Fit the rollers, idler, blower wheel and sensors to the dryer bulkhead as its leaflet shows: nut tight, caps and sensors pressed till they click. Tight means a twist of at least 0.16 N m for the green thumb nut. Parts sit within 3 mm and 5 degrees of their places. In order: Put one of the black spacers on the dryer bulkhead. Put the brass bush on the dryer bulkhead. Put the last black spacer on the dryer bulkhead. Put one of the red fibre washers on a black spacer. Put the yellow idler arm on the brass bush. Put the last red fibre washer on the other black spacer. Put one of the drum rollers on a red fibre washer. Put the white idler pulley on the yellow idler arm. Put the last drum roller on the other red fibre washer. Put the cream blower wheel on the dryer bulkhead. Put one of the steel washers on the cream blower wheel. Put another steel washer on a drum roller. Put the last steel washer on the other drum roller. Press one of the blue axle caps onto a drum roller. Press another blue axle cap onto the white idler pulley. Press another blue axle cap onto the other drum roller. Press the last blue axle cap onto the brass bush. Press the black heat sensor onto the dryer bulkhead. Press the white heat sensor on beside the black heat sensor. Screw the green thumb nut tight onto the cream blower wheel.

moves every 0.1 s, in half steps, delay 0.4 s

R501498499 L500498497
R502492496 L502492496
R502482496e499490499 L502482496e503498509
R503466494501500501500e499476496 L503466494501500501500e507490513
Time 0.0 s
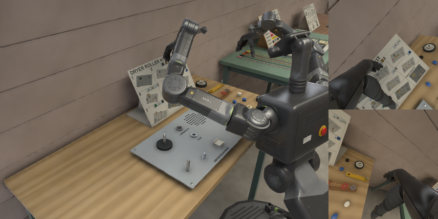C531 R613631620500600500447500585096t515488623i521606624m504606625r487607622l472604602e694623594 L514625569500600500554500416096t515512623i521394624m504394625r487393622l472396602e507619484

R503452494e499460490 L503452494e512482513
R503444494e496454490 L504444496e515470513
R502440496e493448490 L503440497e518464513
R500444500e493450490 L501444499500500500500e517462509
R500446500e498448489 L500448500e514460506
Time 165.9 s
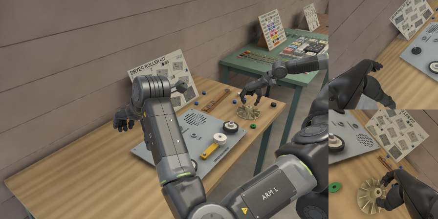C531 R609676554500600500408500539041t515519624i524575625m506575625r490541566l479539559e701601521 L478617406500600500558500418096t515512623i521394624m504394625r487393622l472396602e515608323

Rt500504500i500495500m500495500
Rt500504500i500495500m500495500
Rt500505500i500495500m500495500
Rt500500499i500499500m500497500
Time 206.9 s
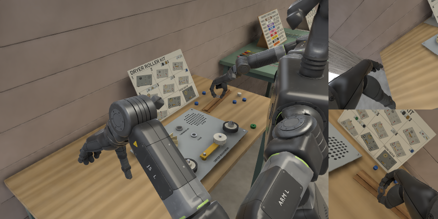C531 R570678575500600501411500546021t514529624i524566625m506565625r490542556l478542551e662597548 L463617376500600500582500443096t515512623i521394624m504394625r487393622l472396602e527608311

R438488396500488500500
R439488395499488501500
R439488395499488501500
R438488393500488500500
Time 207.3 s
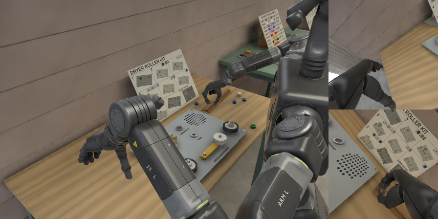C531 R558676554500600500408500539021t514529624i524565625m506565625r490543556l478542551e655599552 L463617376500600500582500443096t515512623i521394624m504394625r487393622l472396602e526608311

R437490395499488499500e380506528
R439490395499488499500e373500520
R442488395500488500500e365498509
R448488392500488500500
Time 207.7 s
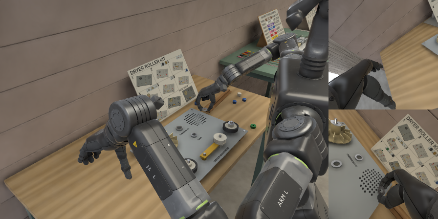C531 R546673534499600500405500532021t514529624i524565625m506565625r490543556l478542551e641600558 L463617376500600500582500443096t515512623i521394624m504394625r487393622l472396602e526608311

R454488390500488500500
R461488386500488500500
R468486382500488500500e364510463
R474488382499488501500e370504455
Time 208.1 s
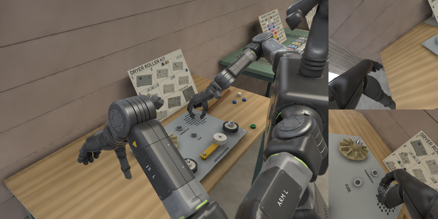C531 R535671513500600500403500524021t514529624i524565625m506565625r490543556l478542551e616601562 L463617376500600500582500443096t515512623i521394624m504394625r487393622l472396602e526608311

R479488382499488501500
R481488383500488500500
R482488382500488500500
R482490382500488500500e391510413
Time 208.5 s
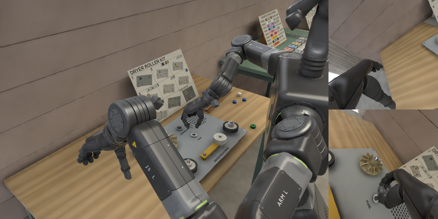C531 R528670494500600500401500517021t514529624i524565625m506565625r490543556l478542551e590603557 L463617376500600500582500443096t515512623i521394624m504394625r487393622l472396602e526608311

R481492383499488501500e401506407
R482494391499488501500
R486498403t502515496
R491504423500494500500
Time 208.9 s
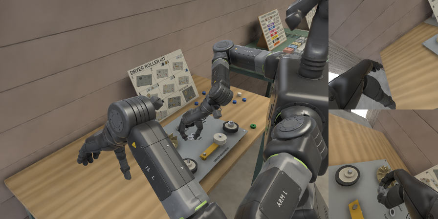C531 R524668470500600500400500509021t514529624i524565625m506565625r490543556l478542551e566605545 L463617376500600500582500443096t515512623i521394624m504394625r487393622l472396602e526608311

R496510449
R497510473
R499506490
hold
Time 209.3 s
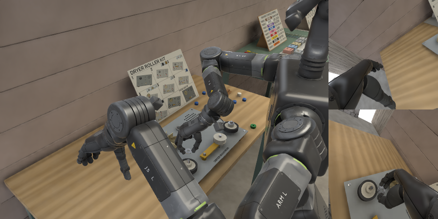C531 R520667447500600500400500502021t514529624i524565625m506565625r490543556l478542551e549607528 L463617376500600500582500443096t515512623i521394624m504394625r487393622l472396602e526608311

hold
hold
hold
hold
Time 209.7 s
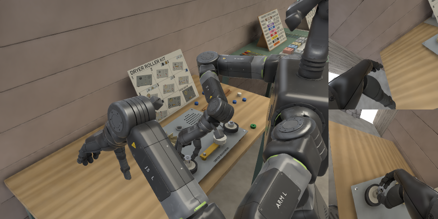C531 R519669441500600500400500501021t515529624i524565625m506565625r490543556l478542551e545609521 L463617376500600500582500443096t515512623i521394624m504394625r487393622l472396602e526608311

R504498502
R507498504
hold
hold
R501498501
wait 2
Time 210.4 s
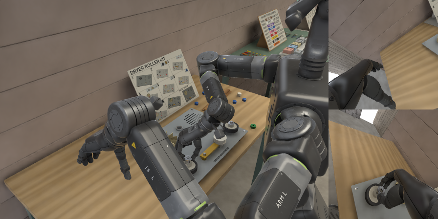C531 R520669442500600500400500501021t515529624i524565625m506565625r490543556l478542551e545609521 L463617376500600500582500443096t515512623i521394624m504394625r487393622l472396602e526608311

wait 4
R506500500503500503500
R506502500504500504500e493496487
R506506500e495498489
R503510500e497504494
R503512500e499508496
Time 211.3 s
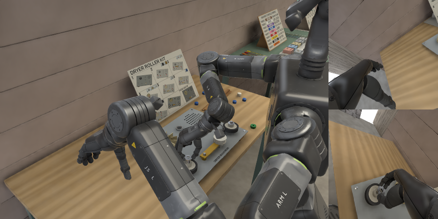C531 R520669442500600500400500501021t515529624i524565625m506565625r490543556l478542551e545609521 L463617376500600500582500443096t515512623i521394624m504394625r487393622l472396602e526608311

R501510501
R503510503
R503508503
Rt500515496
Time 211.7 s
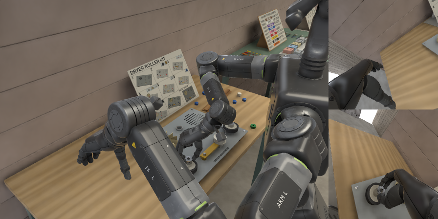C531 R520670442498600502400498501021t515529624i524565625m506565625r490543556l478542551e545609520 L463617376500600500582500443096t515512623i521394624m504394625r487393622l472396602e526608311

R501500501
hold
hold
R501502501
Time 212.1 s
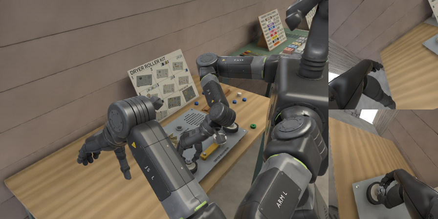C531 R520673442498600502400498501021t515529624i524565625m506565625r490543556l478542551e545611519 L463617376500600500582500443096t515512623i521394624m504394625r487393622l472396602e526608311

R501506501t501512497i499495499m500493497
R501506501t500504499i500498499m500498499
R503504500t500499500i500501500m500501500
Rt500499500i500501500m500501500
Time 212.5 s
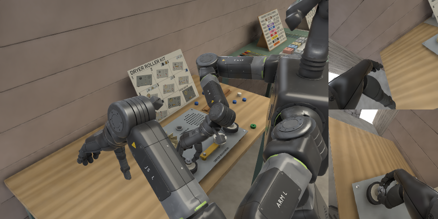C531 R520673442498600502400498501021t514528624i524565625m506565625r490543556l478542551e545611520 L463617376500600500582500443096t515512623i521394624m504394625r487393622l472396602e526608311

Rt500498500i500502500m500502500
Rt500498500i500503500m500502500
Rt500494500i500506500m500506500r500499501l500499501
Rt501494500i500506500m500506500r500499502l500500503
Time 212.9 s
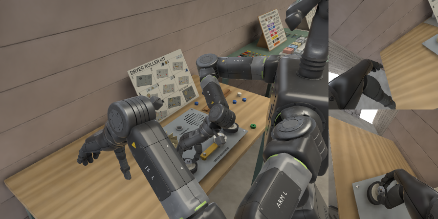C531 R520674442498600502400498501024t514527624i524566625m506566625r490543556l478542551e545612519 L463617376500600500582500443096t515512623i521394624m504394625r487393622l472396602e526608311

Rr500498506l500499503
Rt501498500r500499504l501498506
R501492507l501499503
R505482517i500500501r500498503l500500503
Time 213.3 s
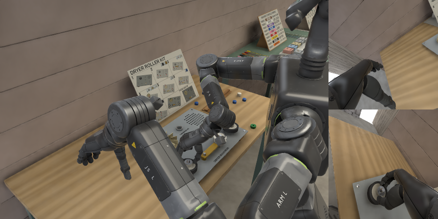C531 R520674442498600502400498501033t514523624i524571625m506571625r490542556l478541551e545612519 L463617376500600500582500443096t515512623i521394624m504394625r487393622l472396602e526608311

R509474541r500498503l500500502
R515474571500498500500r500499503e540470566
R518482598500496500500t500501500i500499500m500499500r500501503l501499502e565466592
R521492612500494500500t501506499i500497499m500497499r500501501l501499501e586468603
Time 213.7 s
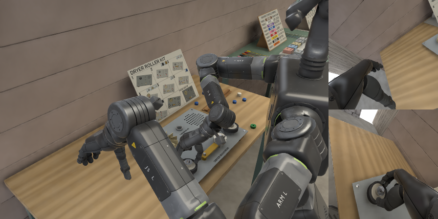C531 R520674442498600502400498501039t515520624i524574625m506574625r490541561l478540557e545612520 L463617376500600500582500443096t515512623i521394624m504394625r487393622l472396602e526608311

R522498619500492500500t500502500i500497500m500498500r500501501e607476605
R522502619500492500500t500503500i500497500m500498500e620478598
R522504619499492499500t501508499i499495499m500496499r500501498l500501498e632476587
R522506617499492499500t500501500i500499500m500499500r500500501l500501500e636474575
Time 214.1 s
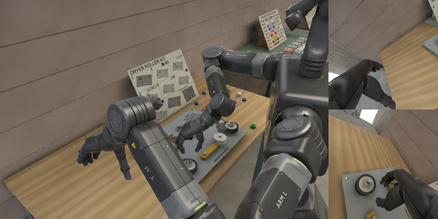C531 R522670456498600502400498499038t515520624i524573626m506573625r490540565l479539559e552607531 L463617376500600500582500443096t515512623i521394624m504394625r487393622l472396602e526608311

R523506618500492500500t500498500i500501500r500500501l500500501
R522506619500492500500
R522506622500492500500
R522506619500492500500
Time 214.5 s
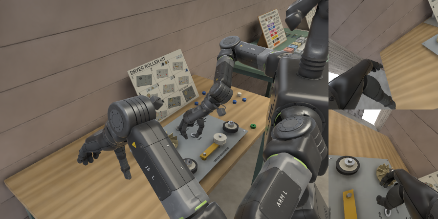C531 R526670479499600501400499493027t516527624i523568625m506569625r490541564l479539558e575602551 L463617376500600500582500443096t515512623i521394624m504394625r487393622l472396602e526608311

R522508619500492500500e613486509
R521506618499492499500
R519506619499492499500
R520506621500492500500
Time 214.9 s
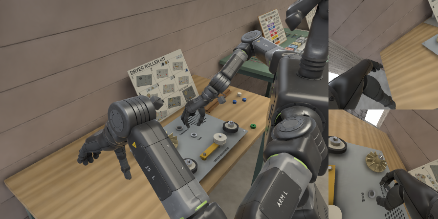C531 R530672499499600501401499488032t515523624i524570625m506570625r490540566l478539560e602599561 L463617376500600500582500443096t515512623i521394624m504394625r487393622l472396602e526608311

R520508621500492500500
R522508619501492499500
R520508621501492499500
R521506618501490499500
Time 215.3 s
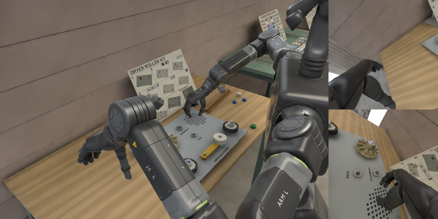C531 R534673525499600500402499483032t515523624i524570625m506570625r490540566l478539560e623597561 L463617376500600500582500443096t515512623i521394624m504394625r487393622l472396602e526608311

R519508617500490500500
R519510617500490500500
R519512608500492500500
R516514595
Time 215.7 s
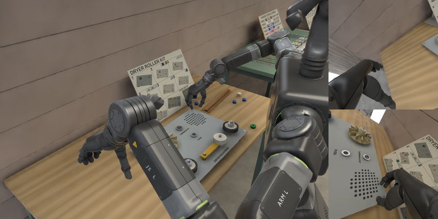C531 R538675548499600500402500478032t515523624i524570625m506570625r490540566l478539560e633599560 L463617376500600500582500443096t515512623i521394624m504394625r487393622l472396602e526608311

R512516574500496500500
R507518548
R503516527
hold
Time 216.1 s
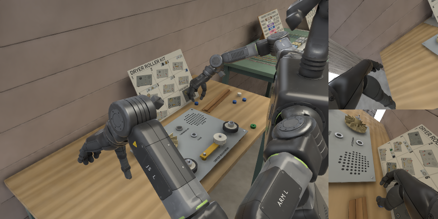C531 R542677570499600500404499473032t515523624i524570625m506570625r490540566l478539560e633599560 L463617376500600500582500443096t515512623i521394624m504394625r487393622l472396602e526608311

R500500503
hold
R501498499
hold
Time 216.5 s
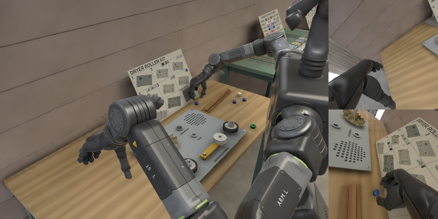C531 R543681579500600499404499471032t515523624i524570625m506570625r490540566l478539560e629600561 L463617376500600500582500443096t515512623i521394624m504394625r487393622l472396602e526608311

hold
hold
R500500497
hold
R499498499
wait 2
R499508499
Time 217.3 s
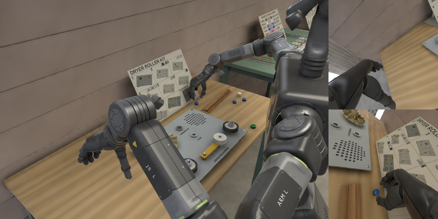C531 R543681579500600500404500471032t515523624i524570625m506570625r490540566l478539560e629600561 L463617376500600500582500443096t515512623i521394624m504394625r487393622l472396602e526608311

R501518499
R501528499501500499500
R500532500t500501500i500498500m500497500
R499530499t500504500i500495500m500495500
R500522500
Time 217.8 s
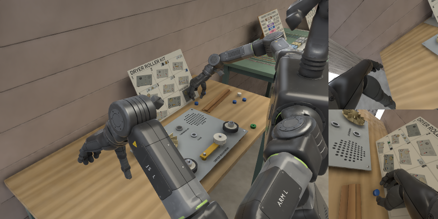C531 R543682579500600500404500471032t515523624i524570625m506570625r490540566l478539560e628600561 L463617376500600500582500443096t515512623i521394624m504394625r487393622l472396602e526608311

Ri500495500m500495500
R499502499t500503500i500495500m500495500
Ri500495500m500495500
Rt500503500i500495500m500495500
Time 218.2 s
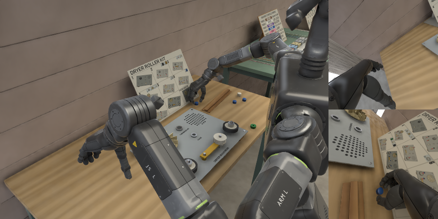C531 R543688579500600500404500471027t515525624i524567625m506567625r490540566l478539560e626601561 L463617376500600500582500443096t515512623i521394624m504394625r487393622l472396602e526608311

R501498499t500503500i500495500m500495500
Rt500499500i500497500m500499500
Rt500506499i499498499m500498499r500500499l500500499
Rt501513497i499496498m500496497r500500497l501500497
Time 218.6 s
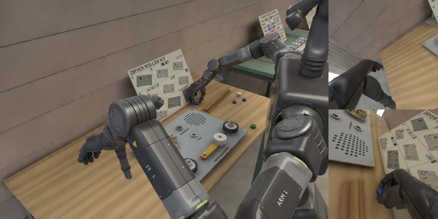C531 R543689579500600500404500471018t515528624i524561625m506561625r490540566l478539560e625602561 L463617376500600500582500443096t515512623i521394624m504394625r487393622l472396602e526608311

Rt502518495i499493497m500493496
R500490497r500500497l501501497
R500474494t501516495i498491497m500491497r500500497l501500497
R495454477l501500498
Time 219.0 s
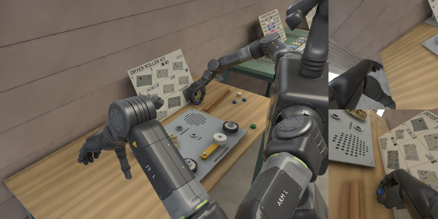C531 R543689579500600500404500471016t515528624i524559625m506559625r490540566l478539559e625602561 L463617376500600500582500443096t515512623i521394624m504394625r487393622l472396602e526608311

R492436450501498501500r500500497l500500498
R485436420500494500500l500500498
R485446399500492500500
R481462386500492500500r500501497l500501498
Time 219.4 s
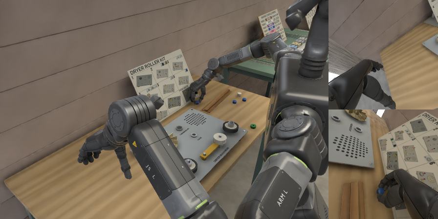C531 R543687579500600500404500471014t516530624i524559625m506559625r490540562l479540556e626601561 L463617376500600500582500443096t515512623i521394624m504394625r487393622l472396602e526608311

R480474379500492500500
R478482378499492499500e487492504
R478486378499492499500e473490506
R477488376499492501500r500501499l500501499e462488509
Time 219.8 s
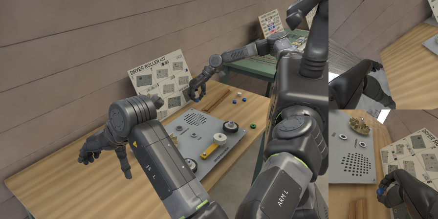C531 R540675563500600501405500468014t516530624i524559625m507559625r490540559l479540553e632599560 L463617376500600500582500443096t515512623i521394624m504394625r487393622l472396602e526608311

R478488375499492501500e454490510
R480488379499492501500e445490508
R478488378499492499500r499502499e429488506
R478488378499492499500e416488505
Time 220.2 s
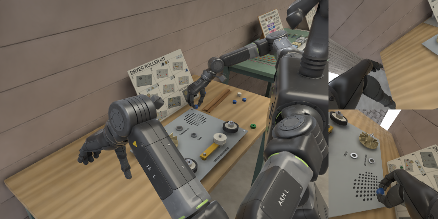C531 R536672539500600501407501463014t516530624i524559625m507559625r490541557l478541552e631598560 L463617376500600500582500443096t515512623i521394624m504394625r487393622l472396602e527608311

R480488376500492500500e407492500
R480488379499492501500e401496494
R480488376499492501500e390498485
R480488379497494500500
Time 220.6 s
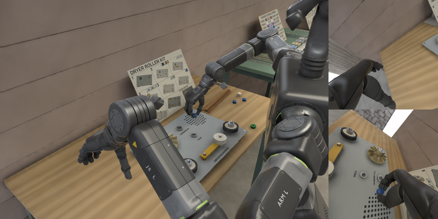C531 R532670516500600501409501457014t516530624i524559625m507559625r490543556l478542551e620596562 L463617376500600500582500443096t515512623i521394624m504394625r487393622l472396602e526608311

R480488376499494501500
R480488379500492500500
R480488376500492500500
R480490379500492500500e379508433
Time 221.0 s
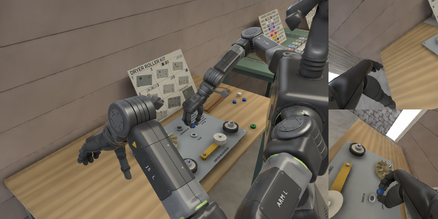C531 R528668492500600501412500452014t516530624i524559625m507559625r490543556l478542551e601595560 L463617376500600500582500443096t515512623i521394624m504394625r487393622l472396602e526608311

R481490378499492501500e386510426
R482494388499492501500e400510423
R485500399e415516424
R490504422e435514434
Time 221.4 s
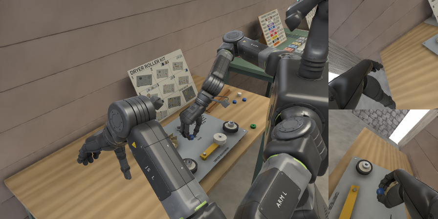C531 R524666468500600501414501448014t516530624i524559625m507559625r490543556l478542551e578597553 L463617376500600500582500443096t515512623i521394624m504394625r487393622l472396602e526609311

R493510446499498501500
R498510472
R500506489
hold
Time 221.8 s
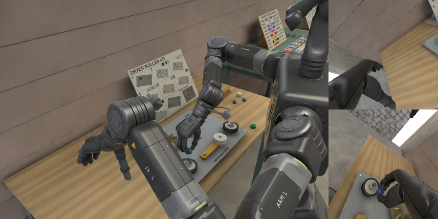C531 R520665446500600500417501445014t516530624i524559625m507559625r490543556l478542551e558599538 L463617376500600500582500443096t515512623i521394624m504394625r487393622l472396602e526608311

R501498501
hold
hold
hold
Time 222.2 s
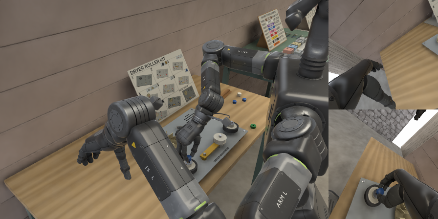C531 R519667441500600500417500444014t516530624i524559625m507559625r490543556l478542551e552601531 L463617376500600500582500443096t515512623i521394624m504394625r487393622l472396602e526608311

R503498503
R504498504
hold
hold
Ri499492498m499491496
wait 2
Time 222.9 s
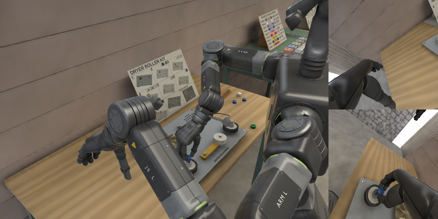C531 R519667441500600500417500444014t516530624i524559625m507559625r490543556l478542551e552601532 L463617376500600500582500443096t515512623i521394624m504394625r487393622l472396602e526608311

hold
hold
hold
R503498503
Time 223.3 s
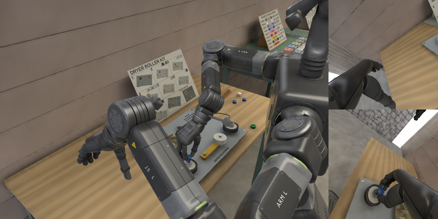C531 R519667441500600500417500444014t516530624i524559626m506559625r490543556l478542551e552601532 L463617376500600500582500443096t515512623i521394624m504394625r487393622l472396602e526608311

R501500504
R503502506499500501500
R501506504
R503508503
R503508500
R503508500
R503508500
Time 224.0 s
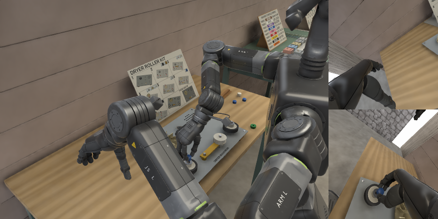C531 R519668441499600500417499444014t516530624i524559626m506559625r490543556l478542551e553601532 L463617376500600500582500443096t515512623i521394624m504394625r487393622l472396602e526608311

R501506501
hold
hold
hold
